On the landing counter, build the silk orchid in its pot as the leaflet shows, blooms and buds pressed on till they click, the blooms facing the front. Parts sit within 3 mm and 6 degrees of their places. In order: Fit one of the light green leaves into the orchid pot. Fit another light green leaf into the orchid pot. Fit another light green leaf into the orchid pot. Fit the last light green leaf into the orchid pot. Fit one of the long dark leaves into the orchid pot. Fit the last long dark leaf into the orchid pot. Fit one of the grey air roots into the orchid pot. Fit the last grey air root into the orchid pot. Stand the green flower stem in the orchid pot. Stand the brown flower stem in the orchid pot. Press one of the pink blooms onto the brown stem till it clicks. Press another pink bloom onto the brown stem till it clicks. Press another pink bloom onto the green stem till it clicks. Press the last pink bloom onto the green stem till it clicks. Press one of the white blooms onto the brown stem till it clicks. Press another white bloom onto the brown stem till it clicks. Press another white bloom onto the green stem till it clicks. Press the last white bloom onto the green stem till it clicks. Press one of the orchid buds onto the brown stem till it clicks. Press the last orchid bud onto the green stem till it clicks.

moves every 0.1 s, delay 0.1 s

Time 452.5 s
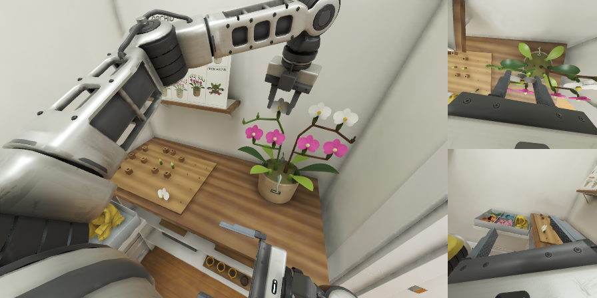C535 R488582280406498533531458586110e591587210 L536537358501595533585516451046e466501326 E533535

L501501501500500500510
L501500500500500500507
hold
hold
hold
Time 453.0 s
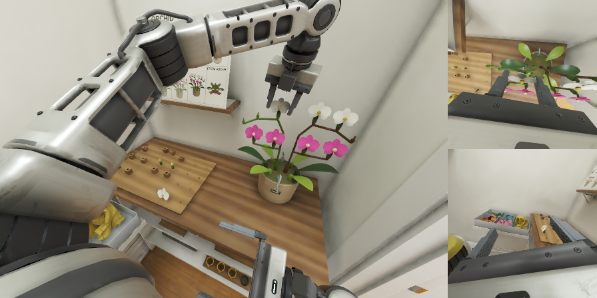C535 R488582280406498533531459586110e591587210 L536537358501594533585516451053e466500326 E533535

hold
L500492497
L499483494
L498481493
L495487493500501499500
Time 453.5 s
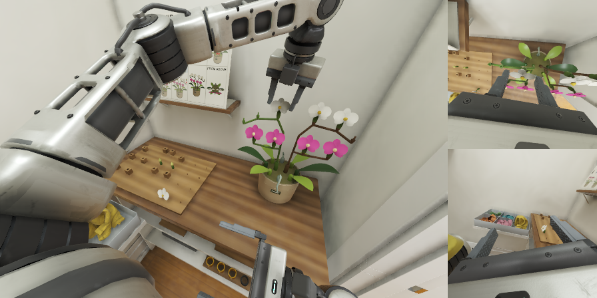C535 R488582280406498533531459586110e591587210 L536532357501594533586516451053e466499326 E533535

L485496492499500499500e481495502
L474504491499499498500
L464513489500498497500
L457520488500498496500
L455523489499497496500
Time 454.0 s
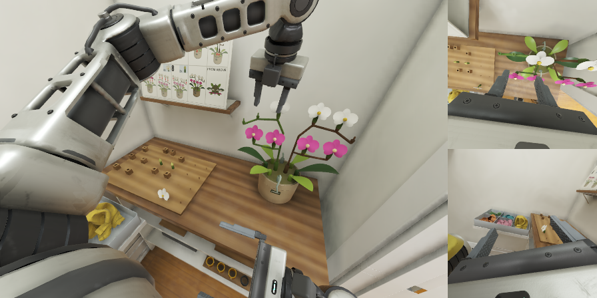C535 R488582280406498533531459586110e591587210 L523534351505594533587513452053e453499327 E533535

L455525490498497496500
L456527491499497496500
L457528492499497496500
L457529493498497496500e450521487
L457529494498497496503
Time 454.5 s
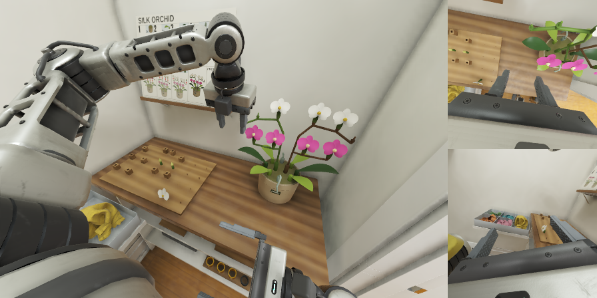C535 R488582279406498533531459586110e591587210 L499548346511594532590504457053e425510327 E533535

L458529495499497496500
L458530496499497496500
L458531496499497496500
L459532496499497496500
L459532495499497496500
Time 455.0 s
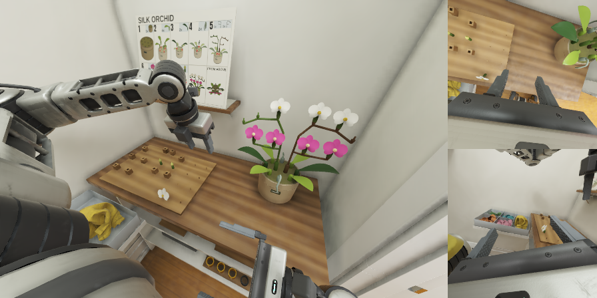C535 R488582279406498533531459586110e591587210 L473566343518593531592495462056e394527309 E533535

L460533495498497496500
L460533496498498496500
L461534496499498496500
L461535495499497496500e482516451
L462535495499497496500e486515452
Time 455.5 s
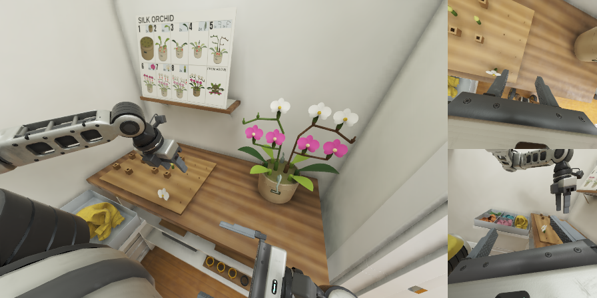C535 R488582280406498533531459586110e591587210 L452585341524592530593486467056e380538283 E533535

L463536496499497496500e491512457
L465537496498497497500e494506465
L472534498499498497500e497504475
L479531499499498498500e498503484
L487523501
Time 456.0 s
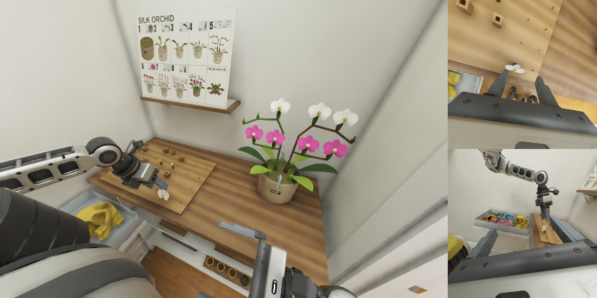C535 R488582279406498533531459586110e591587210 L436602339529591529594480471056e377542267 E533535

L495514502
L499507501
hold
hold
hold
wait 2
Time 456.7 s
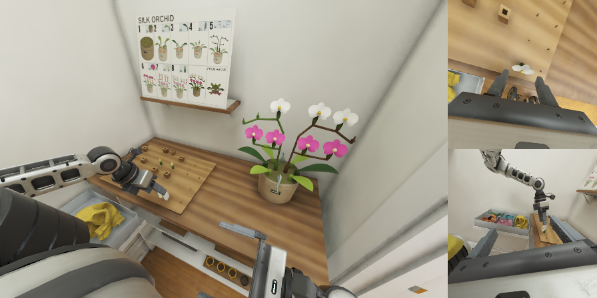C535 R488582279406498533531459586110e591587210 L434608339528592529594480472056e377542267 E533535

hold
L503508503
L506516506500501501500
L507520507
L506519506
L505514504e502494515
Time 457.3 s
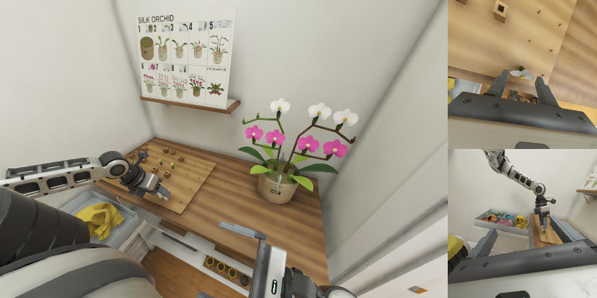C535 R488582279406498533531459586110e591587210 L436615342528592528594481471056e377541272 E533535

L503509503e502492513
Le501496506
L500501501
L500500500
L500500500500500500460
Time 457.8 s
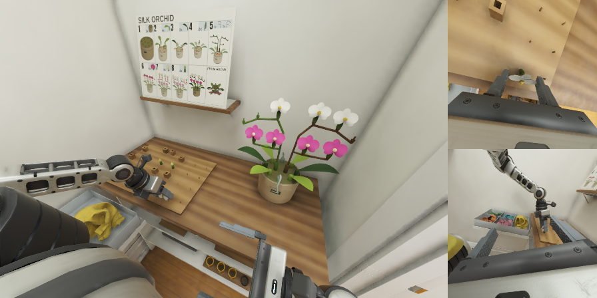C535 R488582280406498533531459586110e591587210 L437618343528592528594481471056e378539277 E533535

L500500500500500500460
L500500500500500500490
L500500500500500500490
L500500500500500500490
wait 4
L500492499
L501482499
L506472500
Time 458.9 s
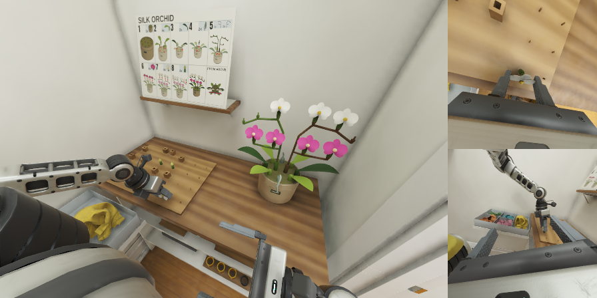C535 R488582279406498533531459586110e591587210 L437616343528592529594481471046e378539276 E533535

L512465502499500500500e500500500
L520461504e502500509
L527459506499500500500e505498520
L531459508499500500500e508497528
L533461508499500500500e512495534
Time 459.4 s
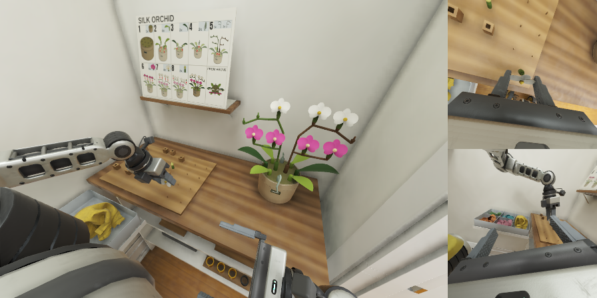C535 R488582280406498533531459586110e591587210 L445598344528592528594480471046e379538279 E533535

L535463508499500500500
L536464509499500500500
L537464509499500500500
L537465508499500499500
L538465508499500499500
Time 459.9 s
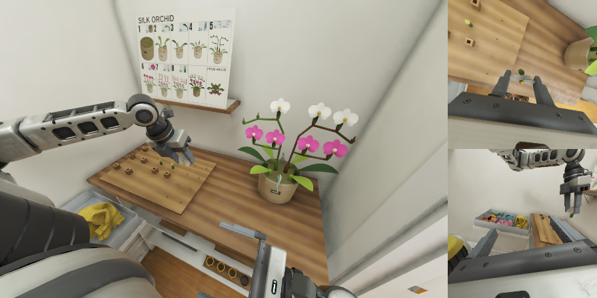C535 R488582279406498533531459586110e591587210 L464577349527593526594480472046e387533299 E533535

L538466509499500500500
L539466509499500500500
L539467509
L539468510499500500500e535475524
L540469510e538473521
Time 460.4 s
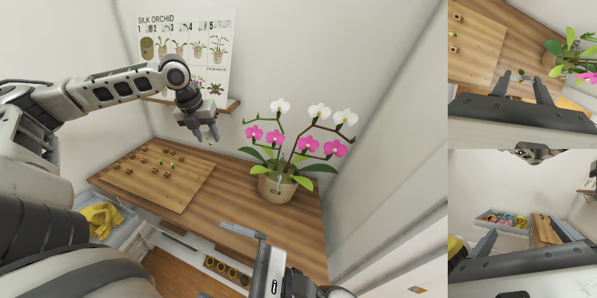C535 R488582280406498533531459586110e591587210 L487557354527593524594479473046e408519320 E533535

L541469511499500500500
L542470511
L541472512499500499500
L540475512
L536479511
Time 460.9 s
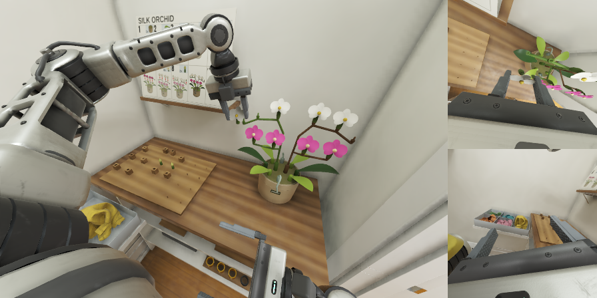C535 R488582280406498533531459586110e591587210 L508542360527594521594479473046e426509327 E533535

L530484509500500500500
L520491507
L511497504
L504500502
hold
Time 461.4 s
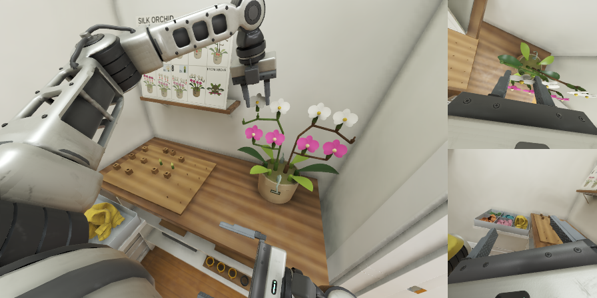C535 R488582279406498533531459586110e591587210 L521535364527594521594479473046e442505329 E533535

L500500500
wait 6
L500502500500501500500
L500504500499501500500
Le500498499
hold
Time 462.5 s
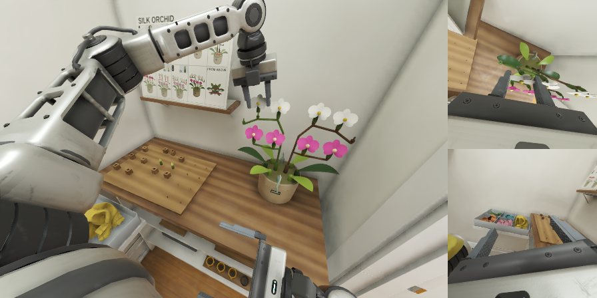C535 R488582279406498533531459586110e591587210 L522536364528594520594478473046e442505329 E533535

L501500500
L501503500
L500505500
L500505500
hold
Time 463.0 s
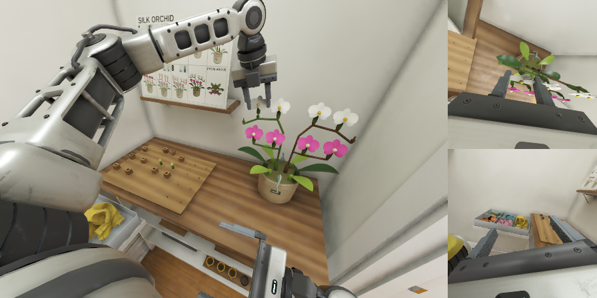C535 R488582279406498533531459586110e591587210 L522537364528594520594478473046e442505329 E533535

hold
hold
L500503500
L500506501
L500507501
L499508500
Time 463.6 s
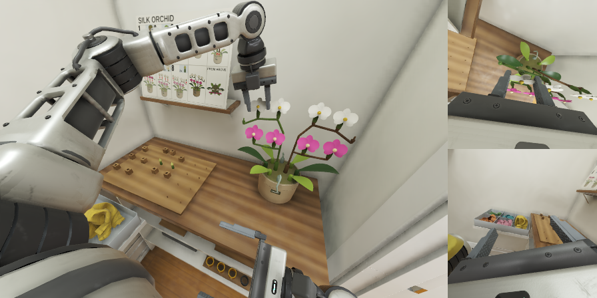C535 R488582280406498533531459586110e591587210 L522539364528594520594478473046e441505330 E533535

L500510500
L501512500
L501512500
hold
L503506500
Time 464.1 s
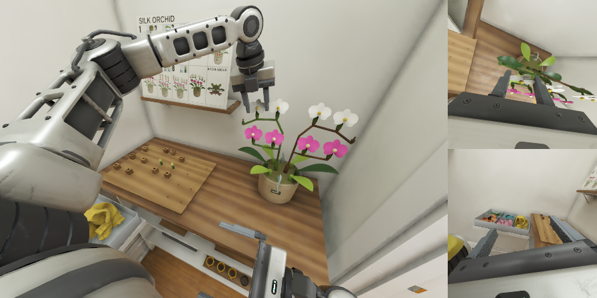C534 R488582280406499533531458586110e591587210 L521540365528593521594478473046e440506330 E533535

L503501499
L503499499
L502497500
hold
hold
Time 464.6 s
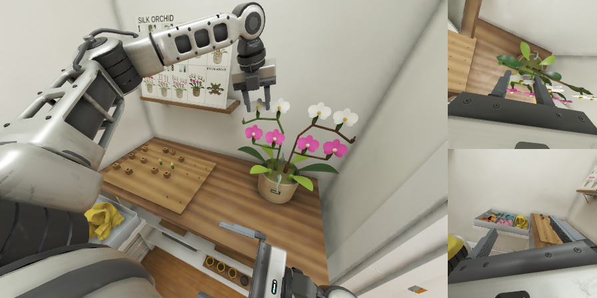C535 R488582279406498533531459586110e591587210 L522539364527594520594478473046e441506330 E533535

hold
hold
hold
L500503500
L500506500
hold
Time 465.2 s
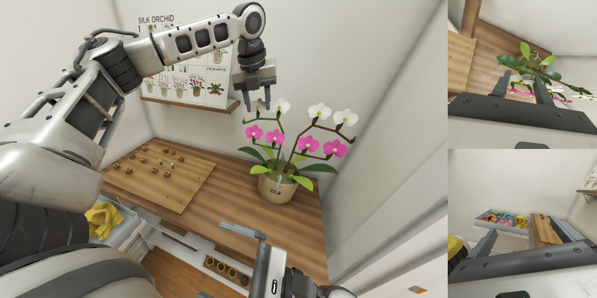C535 R488582280406498533531459586110e591587210 L522539364528594520594478473046e441506330 E533535

hold
L501502500
L501501500500500500510
L501500500500500500507
hold
hold
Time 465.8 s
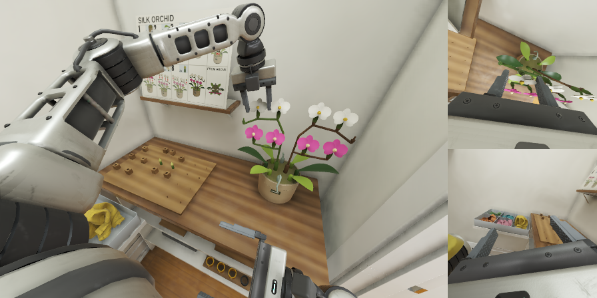C535 R488582279406498533531459586110e591587210 L522539364528594520594478473053e441506330 E533535

hold
hold
L498492498
L495484496
L494483495
L494488493
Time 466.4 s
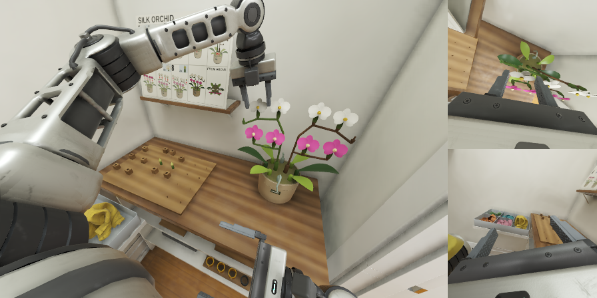C535 R488582280406498533531459586110e591587210 L521534363528594520594478473053e440504329 E533535

L493497485500501501500e490494496
L492505476501501502500
L490512467502501502500
L488519461502502502500
L488524459502502503500
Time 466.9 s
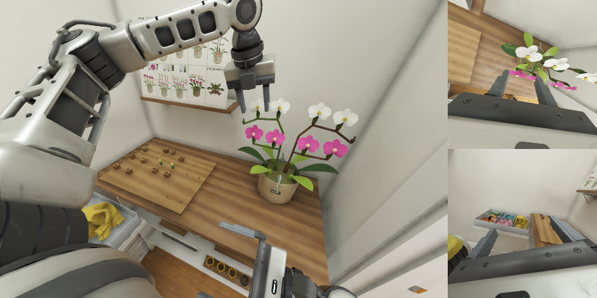C535 R488582279406498533531459586110e591587210 L516538349526594522594481470053e432504327 E533535

L489528460502502503500
L490531462502502503500
L490531465501501503500e493503499
L491528470501501503500
L493523476501501502500
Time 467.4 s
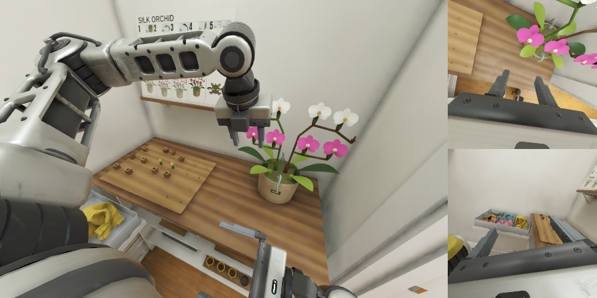C535 R488582279406498533531459586110e591587210 L511552330522594525594487467053e428507327 E533535

L495516484
L497510490
L499504495
L500501498
hold
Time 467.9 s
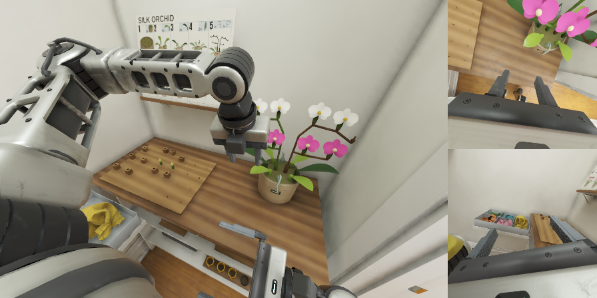C535 R488582280406498533531459586110e591587210 L509558324521594526594489467053e427508327 E533535

hold
B500500497
B500500487
B500500472
B500500458
R501500500 L501500500 B500500447
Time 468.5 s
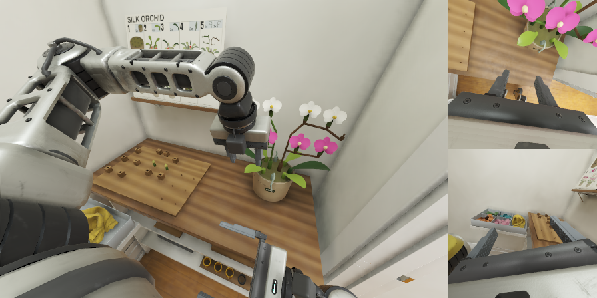C535 R488582279406498533531459586110e591587210 L509558324521594525594489467053e428508327 E533535

L501500500 B500500438
L501500500500501500500 B500500432
B500500428
B500500428
B499500431
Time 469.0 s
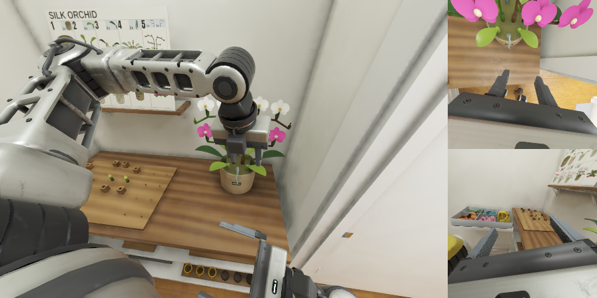C535 R489582280406498533531459586110e591587213 L509558324521595525593489466053e425508326 E533535

B500500437
B500500445
B500500456
L499500500 B500500469
B500500484
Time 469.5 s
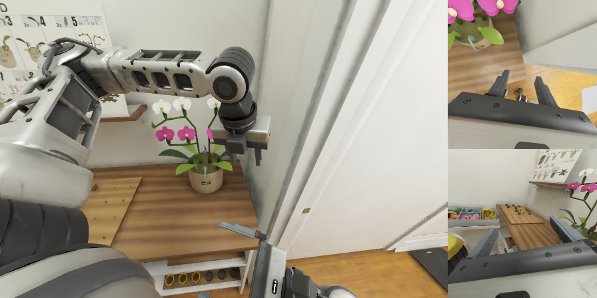C535 R488582280406498533531459586110e591587211 L509558324521595525593489466053e426508327 E533535

R499500500 L498500500
hold
hold
hold
hold
E508500
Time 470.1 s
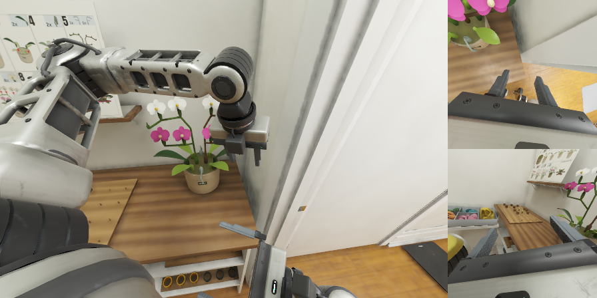C535 R488582279406498533531459586110e591587210 L509558324521594525593489466053e427508327 E533535

E532499
E565498
E593497
E606496
E597496
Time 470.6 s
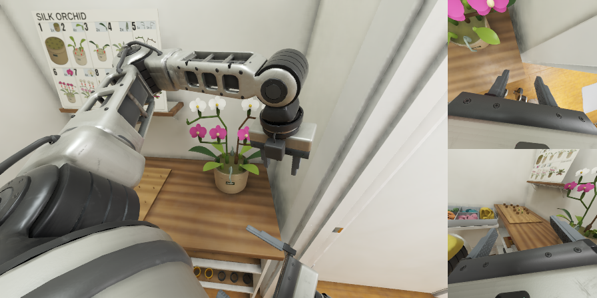C534 R503582279419498558553459574110e582587184 L535559316527594519580489441053e457508342 E550534

E570497
hold
hold
hold
hold
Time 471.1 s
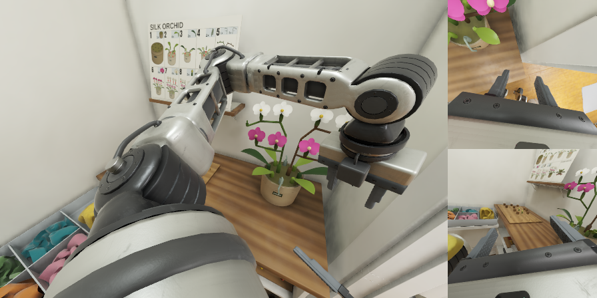C533 R518582274440498580573459554110e565588160 L559559300531594510559489420053e493509348 E567534

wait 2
L499500502
L492502510500500501500
L484504520
L473507529500502502500
L463509534500503504500
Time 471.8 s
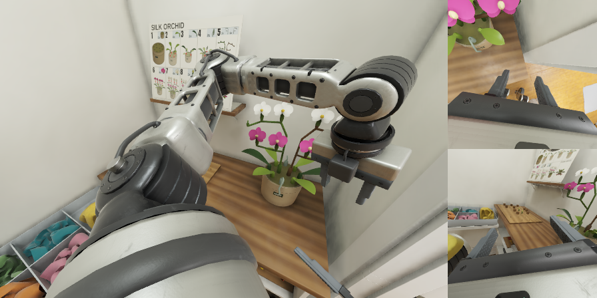C533 R518582274440498580573459554110e565588160 L556560304531595509559489420053e488511350 E567534

L458511536500503504500
L457512536500504504500
L457512535500504504500
L457513534501504504500
L457514535501505505500
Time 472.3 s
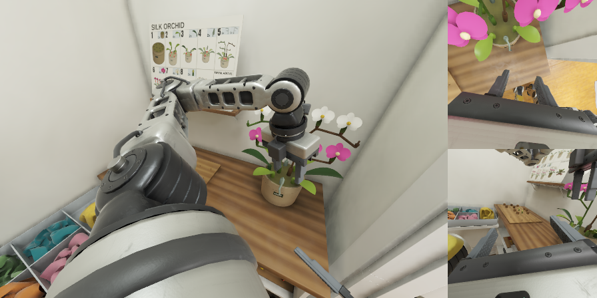C533 R518582274440498580573459554110e565588160 L534565323525597507554492416053e457526351 E567534

L457514535500505505500e453529478
L457514535500504504500e456529474
L457515534500504504475e463526473
L457515534501504504500e467520472
L458515535501504504500e474516474
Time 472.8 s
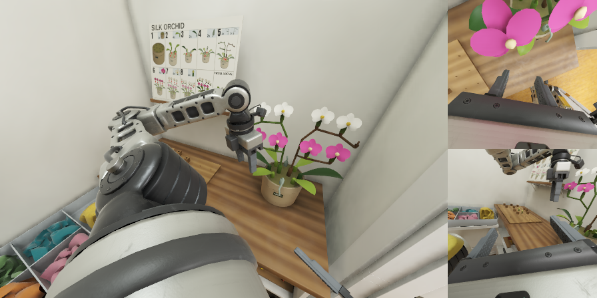C533 R518583274440498580573459554110e565588160 L510573342519598505547495412052e432542339 E567534

L458516535500504504500
L457517534500504504500e478499477
L457517534500505505500e481495481
L457517533500505505500e486499484
L457518533500504504500e490501487
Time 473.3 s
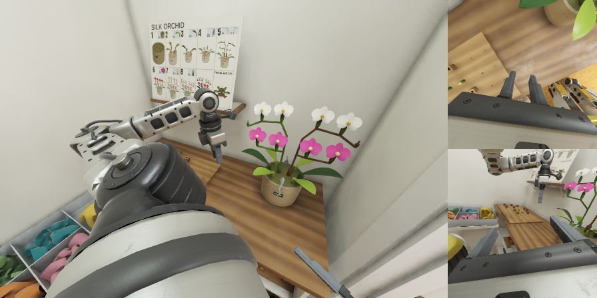C533 R518582274440498580573459554110e565587160 L485583362511599503538498408028e418546324 E567534

L457519533500504504500e492499490
L457519532500504504500e495500493
L457519531500505504500
L458520531500505503500
L458521531500504504500
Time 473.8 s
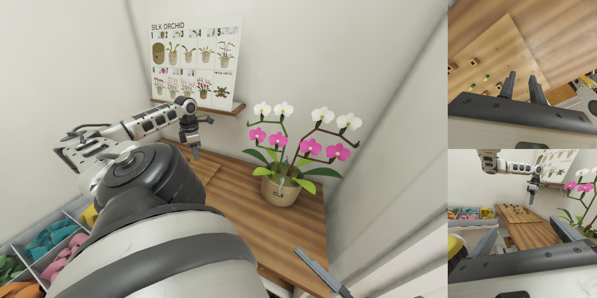C533 R518583274440498580573459554110e565588160 L461594379505600501530499405028e415545321 E567534

L458522530500504504500e504501505
L459523529500504503500
L465524525
L472523520501501501500
L482519513
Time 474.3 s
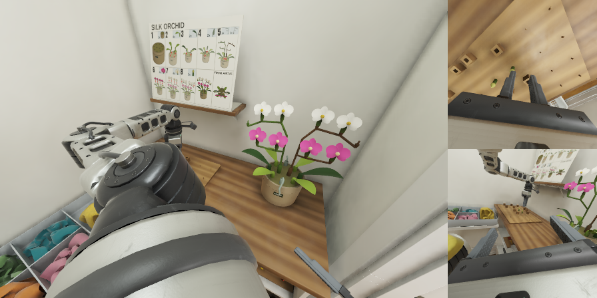C533 R518582274440498580573459554110e565588160 L441605392501600499525499403028e418545324 E567534

L492514507
L498507503
hold
hold
hold
L500500500
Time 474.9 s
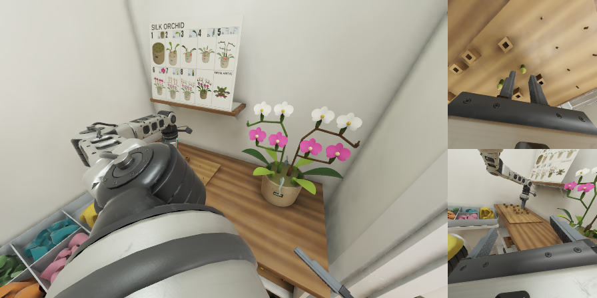C533 R518582274440498580573459554110e565588160 L435611396500600500524500403028e419546326 E567534

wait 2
L500509500
L500517500
L500520500
L500518500
L500514500
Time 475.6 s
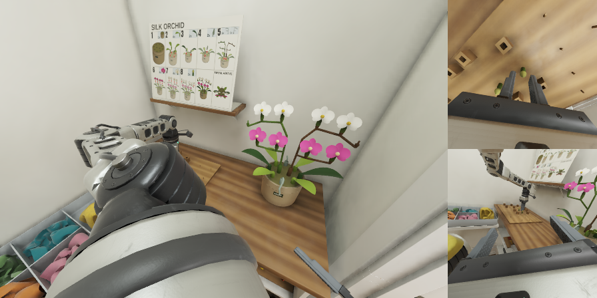C533 R518582274440498580573459554110e565588160 L435618395500600500524500403028e420548327 E567534

L500508500
L500504500
hold
hold
L500500500500500500472
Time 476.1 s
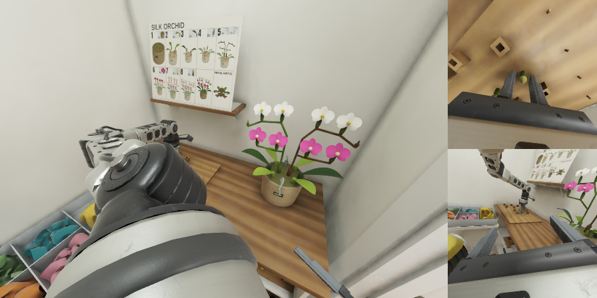C533 R518582274440498580573459554110e565588160 L435622395500600500524500403028e421549327 E567534

hold
hold
hold
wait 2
L500490500
L502479499
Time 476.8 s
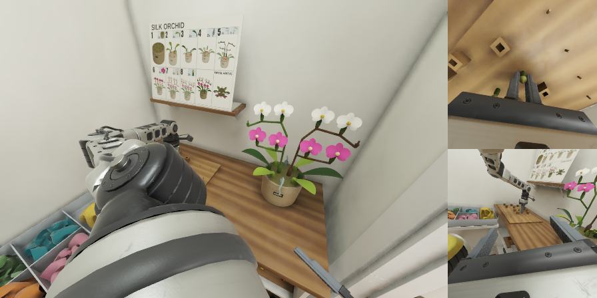C533 R518582274440498580573459554110e565588160 L435621395500600500524500403013e421548327 E567534

L506468496500500498500e493495493
L512460494501501496500e491496490
L519455493502502494500e491495490
L526453492503503493500e492495491
L532454492505505492500e494497493
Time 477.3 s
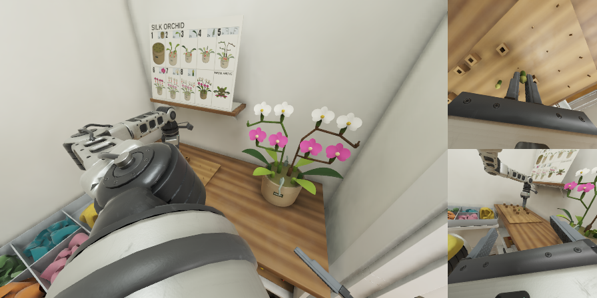C533 R518583274440498580573459554110e565588160 L440603393506600502523501403013e417546323 E567534

L536456491506507491500e496500494
L538458490507507491500e498503496
L540460488507507491500
L542462486507508491500
L542464485507509491500
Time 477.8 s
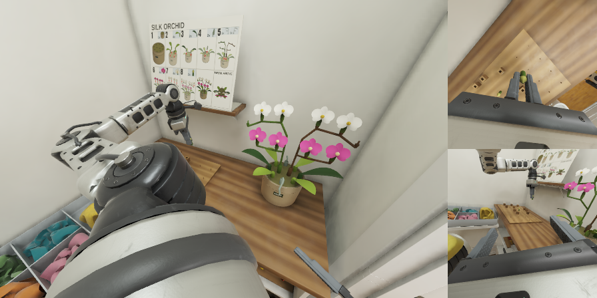C533 R518582274440498580573459554110e565588160 L460579388522597513513510401013e415546320 E567534

L543465483507509491500
L543467481507510491500
L544468479507510491500e508505509
L544469478506510491500
L544470477505511493500
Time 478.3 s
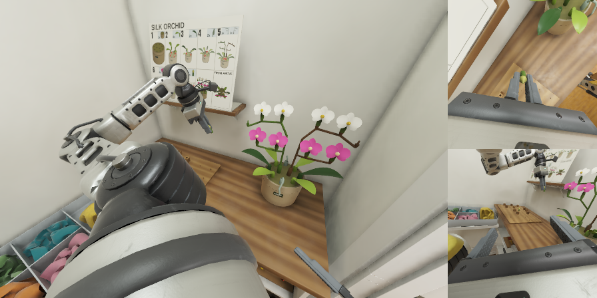C533 R518582274440498580573459554110e565588160 L483561378540589521498523403013e417547323 E567534

L543471475504512494500
L544473474503512495500
L544474475502512497500e522489525
L544475475500512499500e529485529
L544475475499511501500
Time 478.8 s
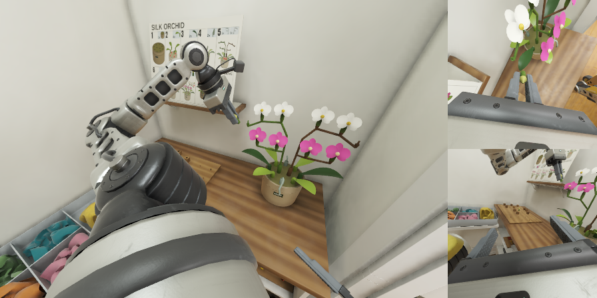C533 R518582274440498580573459554110e565588160 L510544364553583516478531408013e429541337 E567534

L545476477498510503500
L545477478497508505500
L546478481496505508500
L547480484496502510500
L549482488495499511500
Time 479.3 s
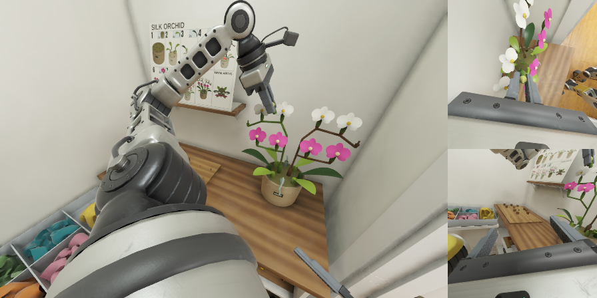C533 R518582274440498580573459554110e565588160 L532532353547588504463524410013e450528349 E567534

L549484492494495512500
L549487495495490512500e564469497
L550489497496487511500e561470490
L548492499497485510500e557475485
L545496499498483509500e551475480
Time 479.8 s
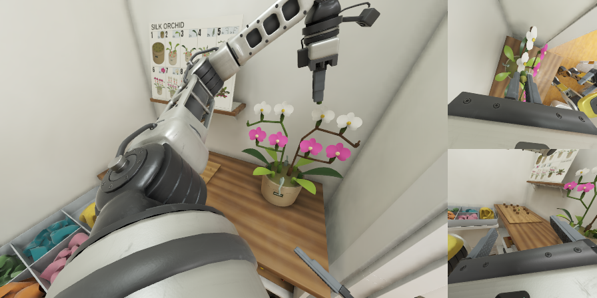C533 R518582274440498580573459554110e565588160 L561523349524597499473505404013e491509349 E567534

L543500498499482507500e545478477
L540502497500482506500e543483474
L536509495501482505500e540493476
L532516492501483505500e535500478
L524524490501485505500
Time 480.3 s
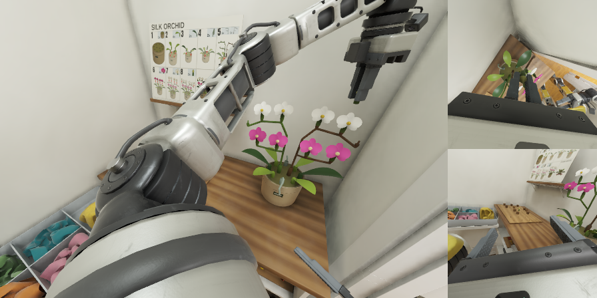C533 R518582274440498580573459554110e565588160 L581524347511599502503502400013e511502338 E567534

L516530489501488505500
L507534488500491505500
L501533487499494505500
L497526490500496504500
L495516493
